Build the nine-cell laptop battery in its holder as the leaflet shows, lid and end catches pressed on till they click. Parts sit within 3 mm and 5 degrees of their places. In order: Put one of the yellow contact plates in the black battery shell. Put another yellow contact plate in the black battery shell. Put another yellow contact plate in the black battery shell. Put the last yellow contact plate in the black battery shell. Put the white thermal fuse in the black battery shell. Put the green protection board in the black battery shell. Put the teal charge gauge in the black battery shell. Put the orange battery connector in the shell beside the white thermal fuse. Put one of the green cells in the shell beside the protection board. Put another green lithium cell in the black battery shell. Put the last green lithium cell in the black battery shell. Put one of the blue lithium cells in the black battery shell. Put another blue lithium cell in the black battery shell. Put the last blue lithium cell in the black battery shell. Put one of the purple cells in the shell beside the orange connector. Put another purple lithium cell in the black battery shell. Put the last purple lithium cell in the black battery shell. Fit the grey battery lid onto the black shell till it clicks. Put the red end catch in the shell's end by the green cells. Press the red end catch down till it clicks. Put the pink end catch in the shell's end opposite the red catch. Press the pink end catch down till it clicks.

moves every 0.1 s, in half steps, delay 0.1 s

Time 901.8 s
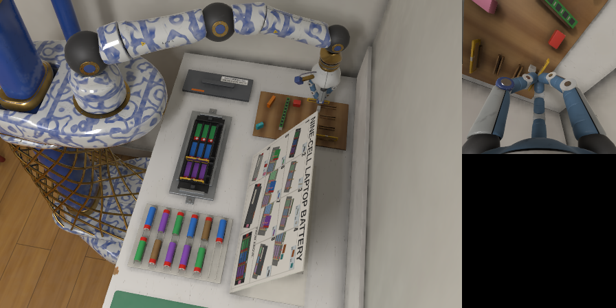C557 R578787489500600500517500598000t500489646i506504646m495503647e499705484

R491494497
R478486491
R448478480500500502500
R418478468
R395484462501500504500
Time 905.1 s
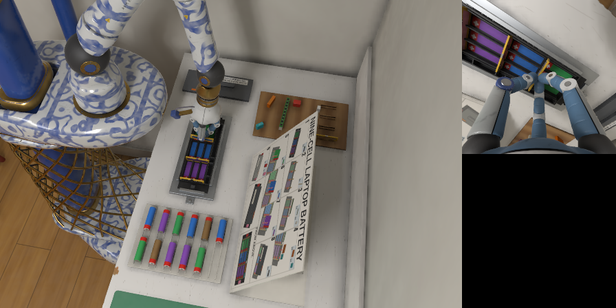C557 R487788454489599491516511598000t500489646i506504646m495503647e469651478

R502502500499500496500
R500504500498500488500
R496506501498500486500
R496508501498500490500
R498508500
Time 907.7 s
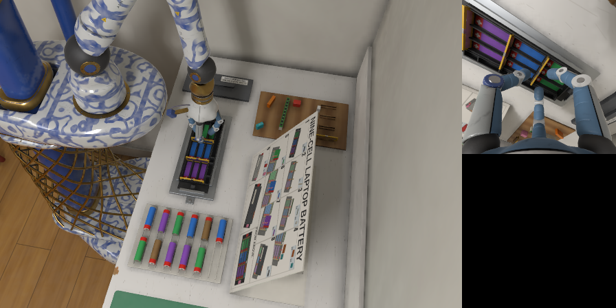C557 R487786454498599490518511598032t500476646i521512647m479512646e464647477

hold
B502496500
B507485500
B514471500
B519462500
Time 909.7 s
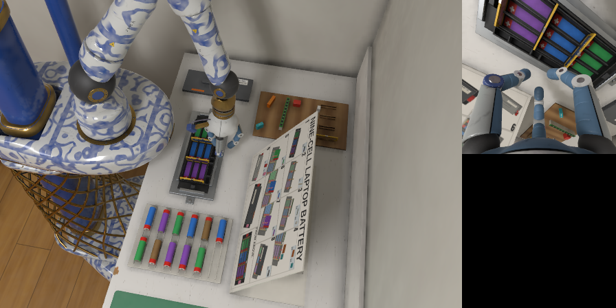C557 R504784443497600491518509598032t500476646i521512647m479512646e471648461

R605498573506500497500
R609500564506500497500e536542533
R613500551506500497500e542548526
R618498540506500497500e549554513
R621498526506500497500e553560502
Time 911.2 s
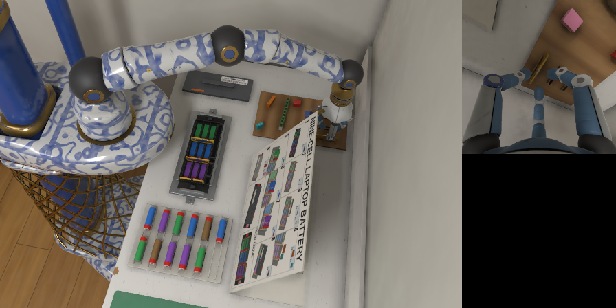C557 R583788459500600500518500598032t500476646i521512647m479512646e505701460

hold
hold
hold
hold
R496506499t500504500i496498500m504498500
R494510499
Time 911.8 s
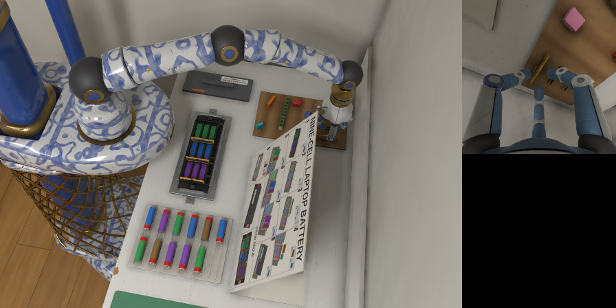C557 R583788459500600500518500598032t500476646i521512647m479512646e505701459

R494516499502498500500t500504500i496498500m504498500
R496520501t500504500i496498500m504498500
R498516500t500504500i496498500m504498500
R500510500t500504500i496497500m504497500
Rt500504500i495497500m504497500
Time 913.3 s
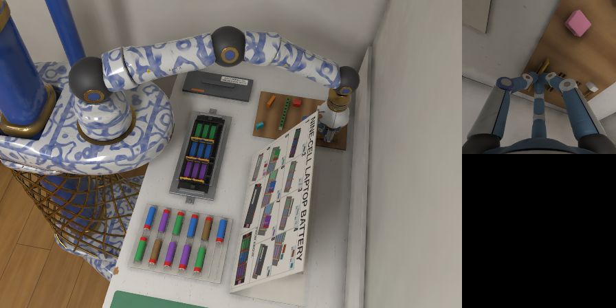C557 R582793458500600501517499599001t500489647i506504647m494504646e505701459

R500492500m510494494
R498482500
R494466501
R482454501500500502500
R454458505e474426526
R425470510500500502500
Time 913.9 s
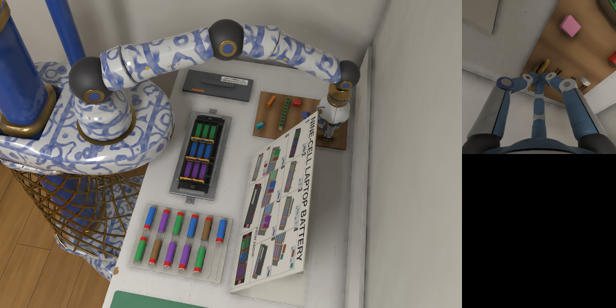C557 R581786459500600501517499599000t500489646i506504647m494504646e504695460

R399484516499500504500
R383494516
R379500515499500506500
R379500515e446432519
R379500517501500506500e446438517
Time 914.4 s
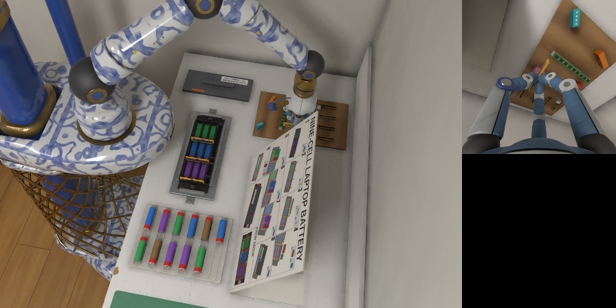C557 R554782462498600501517499599000t500489646i506504647m494504646e490670468

R379500517e445444511
R379502515499500506500e446450506
R379502515499500506500e448456504
R379502517501500506500e450458502
R381504517501500506500e454464501
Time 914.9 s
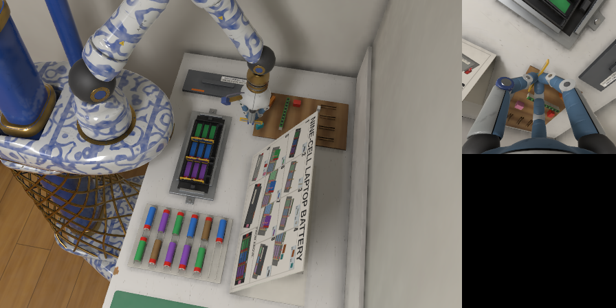C557 R521782466495600501517500599000t500489646i506504647m494504646e475654470

R383510516e460472500
R393516515499500506500e468480501
R421516510e484492502
R450516506e496498503
R478510501
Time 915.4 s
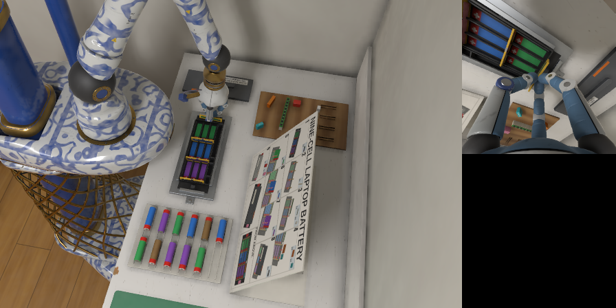C557 R492785470492600501517500599000t500489646i506504647m494504646e465647470

R494506501
hold
hold
hold
hold
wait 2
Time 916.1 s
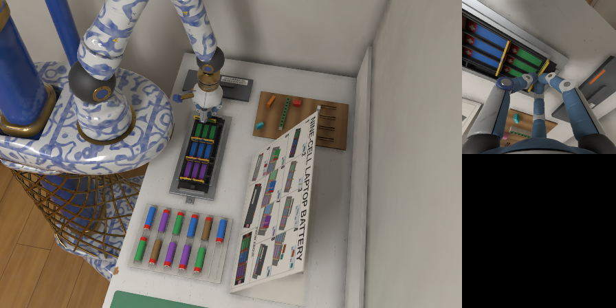C557 R489787471491600501517500599000t500489646i506504647m494504646e465648470

hold
R502502500498500500500
R505502503494500501500
R509502505490500502500
R509504503490500502500
R504506501492500501500
R502506500
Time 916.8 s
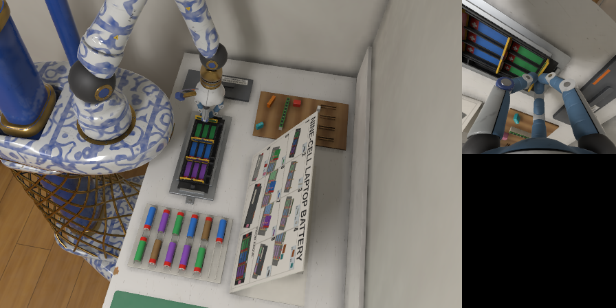C557 R490787471490599495517506598000t500489646i506504647m494504646e465650476

R500506500
R502506500
R504504499
R500504500499500492500
R496504501498500486500
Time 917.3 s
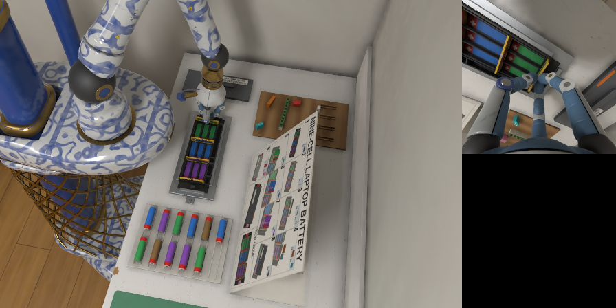C557 R491789471490599494517508598000t500489646i506504647m494504646e466651478

R496506501498500488500
R498510500499500492500
R498508500
hold
hold
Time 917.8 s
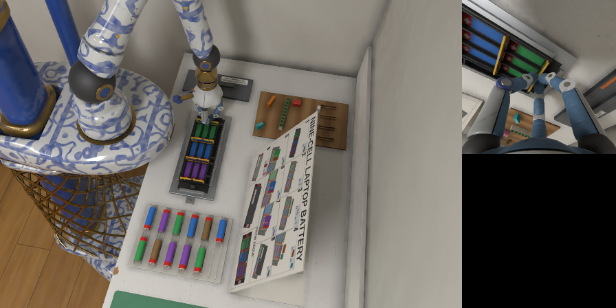C557 R491791471499600492518508598000t500489646i506504647m494504646e465651479

hold
Rt500505497i493496495m506496496
Rt500495499i504502498m495502499
Rt500486500i515508500m486508500
Rt500485501i517509501m484509501
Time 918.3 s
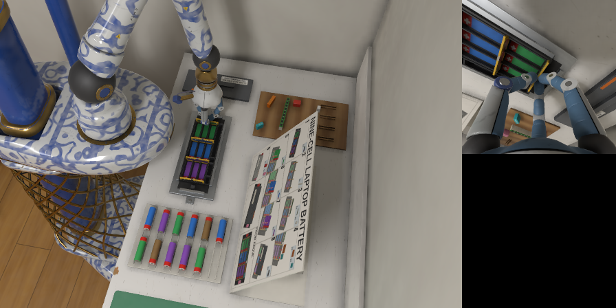C557 R490791471499600492518508598005t500486646i507505645m492505645e465651479

Rt500489501
Rt500496500
hold
hold
R500494500
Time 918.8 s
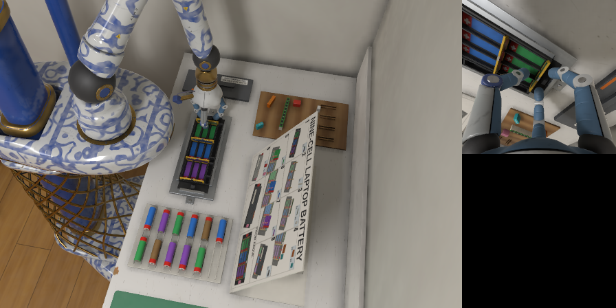C557 R490791471499600492518508598037t500474647i523513647m477513647e465651479

R500488500
R502476500500504500500
R508464501500508500500
R533470505500522500500
R562482508498542498500
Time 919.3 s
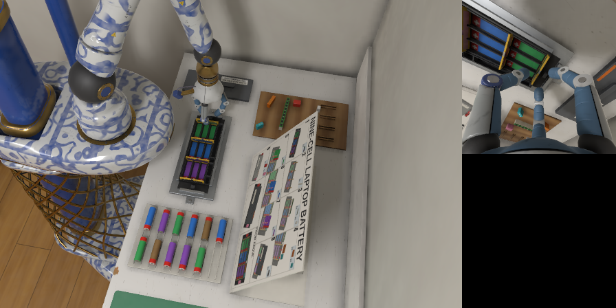C557 R492785471498600492522508597037t500474646i523513647m477513647e461648478

R591494512498560498500e523534541
R608498516500572498500e537550545
R614500517500578498500e545558542
R616500516499578496500e546562535
R618500516501578494500e549566529
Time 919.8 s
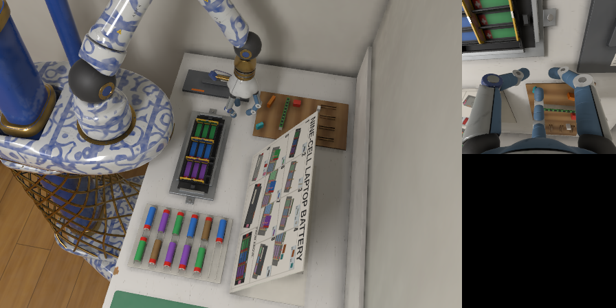C557 R519784475495600492575509565037t500474646i523513647m477513647e467658488

R616500516501578494500e552570520
R616500516503580493500e554572512
R618500516503580493500e557576503
R618500516503578493500e560580493
R618502514503578493500e561586478
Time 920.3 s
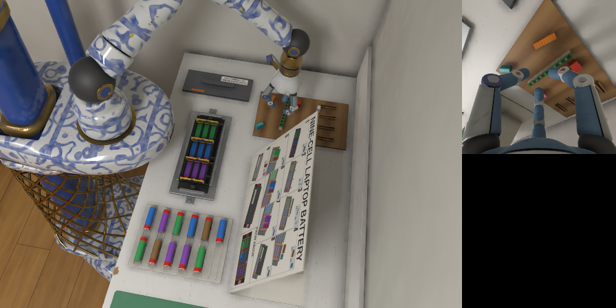C557 R550784480495600496600505497037t500474646i523513647m477513647e482678493

R616508514503578491500
R611512513503576491500
R588516508505560493500
R557518505505538493500
R533512503503520495500
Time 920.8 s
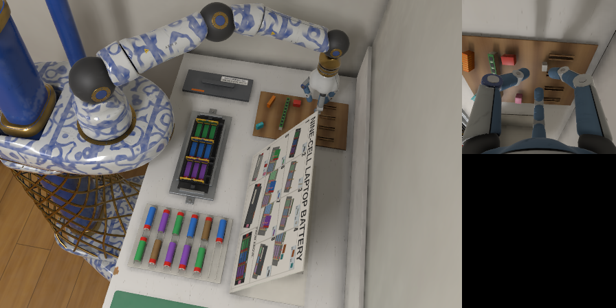C557 R577787484498600499579501438037t500474646i523513647m477513647e498703482

R512506502502508498500
hold
R502500500
hold
hold
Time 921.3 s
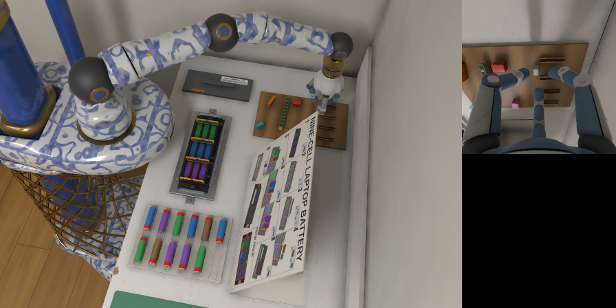C557 R580788484500600500575500434037t500474646i523513647m477513647e501708478

hold
R494506501500498498500t500501500i498499500m501499500
R490512502t500505500i495497500m504498500
R492518503500498500500
R498522500t500505500i495497500m504498500
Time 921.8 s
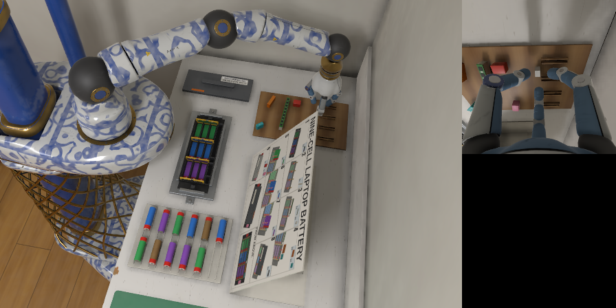C557 R579790484501600500575500434032t500476646i521512647m479512647e500707480

R500518500t500505500i495497500m504497500
R498510500t500505500i495497500m504497500
R500504500t500505500i495497499m504497500
Rt500505500i495497499m505498500
Rt500505500i495497500m505498500
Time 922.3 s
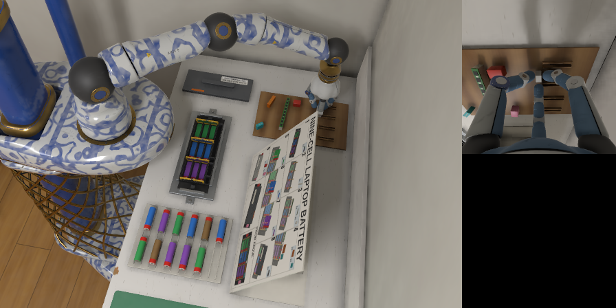C557 R579794485500600500576500435017t500484647i513508647m485508647e500709480

Rt500505500i496498500m505498500
Rt500499500i501500500m505497500
Rt500499499i501500499m505497499
Rm505497499
Rm503498500
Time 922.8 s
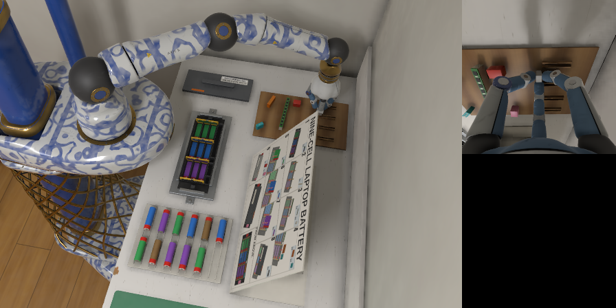C557 R579794485500600500576500435010t500485647i512507647m492505647e500709480

Rt500504499i495497498m503498498
hold
hold
Rm502499498
Rt500503498i496497498m503498498
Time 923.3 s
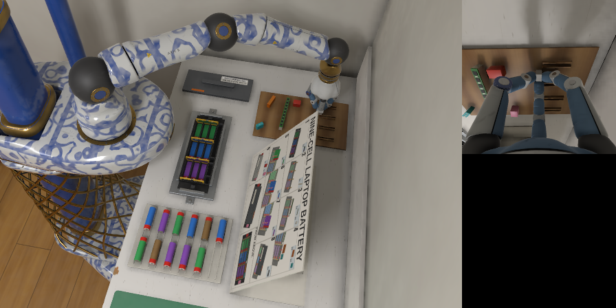C557 R579794485500600500576500435007t500487646i511507646m494504646e500709480

hold
hold
R500492500i495497498
R498482498
R491466495t500504499
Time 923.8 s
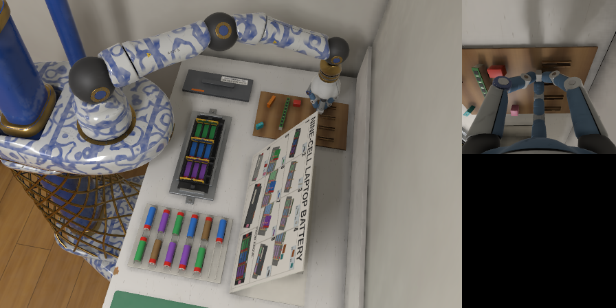C557 R579792485500600500576500435006t500487646i511507646m494504645e500709480

R480454489502500502500
R455454473504498501500i495496497e470426531
R430468454507498503500t500504498m504498498
R408484444507500505500
R397496437509500507500t500505498i494495497m505498498
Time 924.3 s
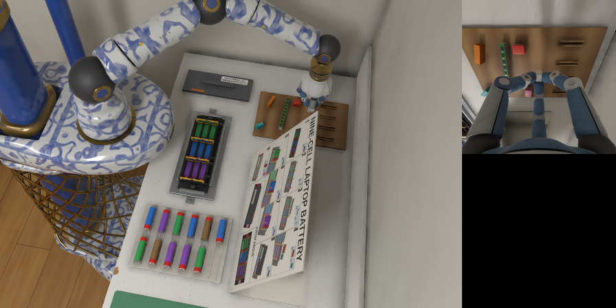C557 R567783477500600504576503435006t500487646i510507646m494504645e494693486

R391500436509498507500
R392500434507498507500e472436486
R392500434507500509500i494495496e477446481
R392502434509500509500e481450471
R394502434509498507500e484452462
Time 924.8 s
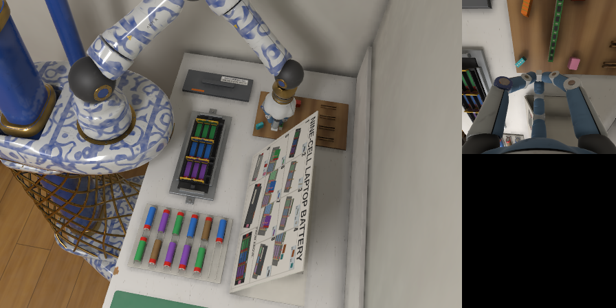C557 R538782460495599513576513436006t500487646i510507646m494504646e485672483

R394500434509498507500e487458457
R394502432509498507500e493464455
R396506433509498507500
R399510435507500507500
R406514440507500507500
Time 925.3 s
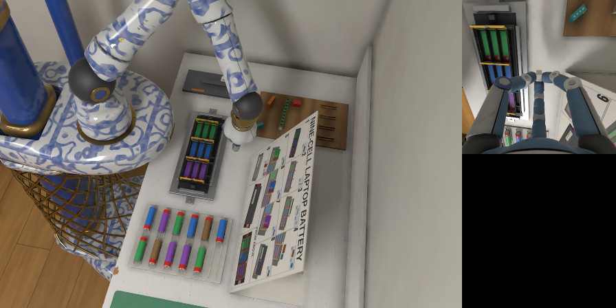C557 R509783443491597522576522439006t500487646i510507646m494504646e482661471

R428516455507498505500
R455518471
R477514485501500504500t499505497m503498498
hold
hold
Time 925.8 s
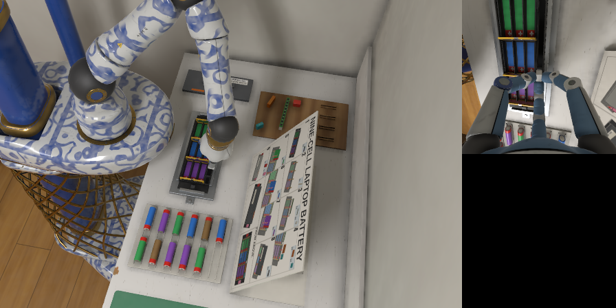C557 R495787434487596526575527440006t500487646i510507646m494504646e484660460

hold
hold
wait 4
R500502498500498498500
R498508498497494496500
R496510499495492495500e499502508
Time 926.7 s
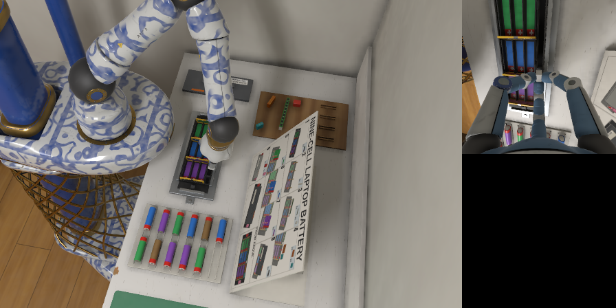C557 R495787434488596526576526441006t500487646i510507646m494504646e484660460

R496508499495494495500
R498506498
R502504498
R503502495
R502502500489500496500
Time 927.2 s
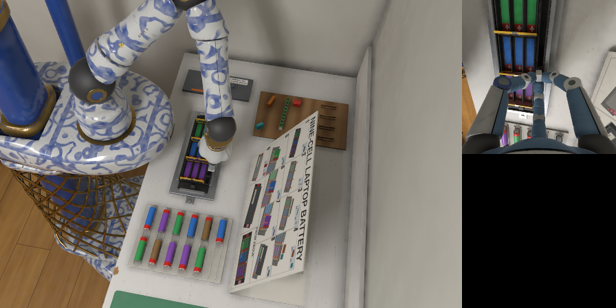C557 R495789433489597523579522443006t500487646i510507646m494504646e485661461

R497504505474502492500
R496504511470502489500
R496506511472500486500
R497506507480500489500
R496506503489500496500t499505498i496494497m504500499
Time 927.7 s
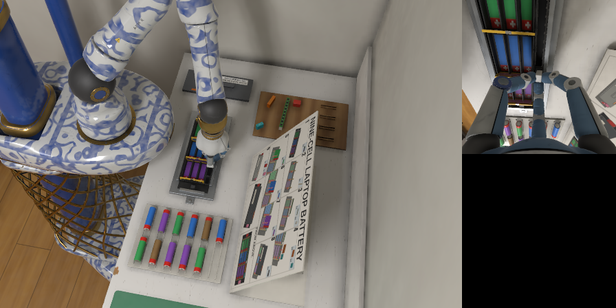C557 R494790434499600502580502440005t500487646i509506645m494503645e478657469

R504500497507500503500
R504498497
hold
hold
hold
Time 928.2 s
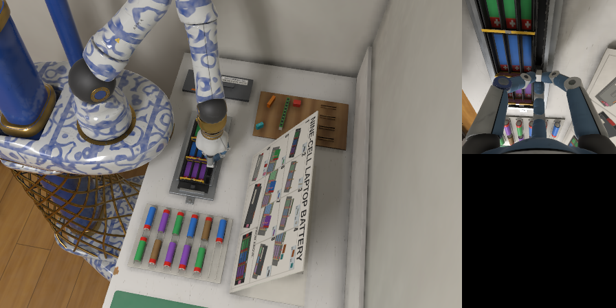C557 R495790434498600503580503440005t500487646i510506646m494504646e478656468

hold
R500496500
R500490500t499505498i496495498m502499499
R500488500t500504498i497496498m501499499
R500490500
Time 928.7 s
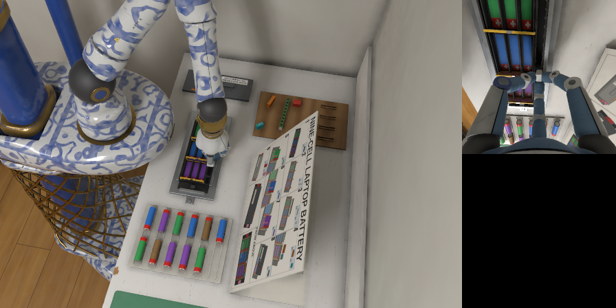C557 R495789434498600503580504440006t500487646i511506646m494504646e477656469

R500494500
hold
hold
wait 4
R502500500505498505500
R502502498513498516500
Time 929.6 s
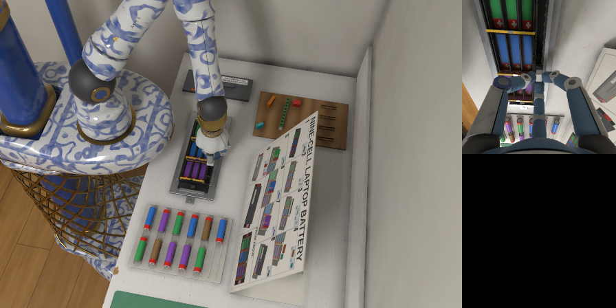C557 R495788434498600504580504440006t500487646i511506646m494504646e476655469

R503504495518498525500
R503504495520498527500
R501504496516498522500
R500506498508500511500
R500506500
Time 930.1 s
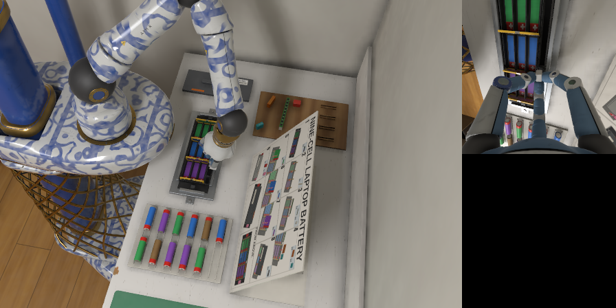C557 R495789434478596518578529444006t500487646i511506646m494504646e485663467

R500506500
R502506498
R503504495
R502502498493500497500
R499502504478500491500e477492544
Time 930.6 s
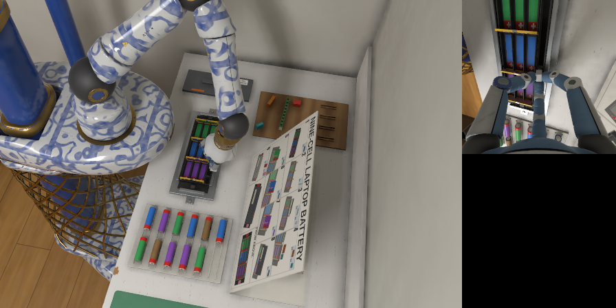C557 R495790433478596518577529443006t500487646i511506646m494504646e487665466

R497502509474502486500
R495502509481502483500i495496497m502498499
R502500498502500502500i494495496
Ri495495497
Rm502499499
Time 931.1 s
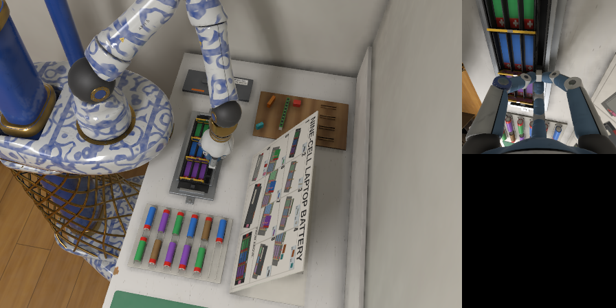C557 R495790433483598508578518440006t500487646i510507646m494503646e483662472

hold
hold
hold
hold
R500494500
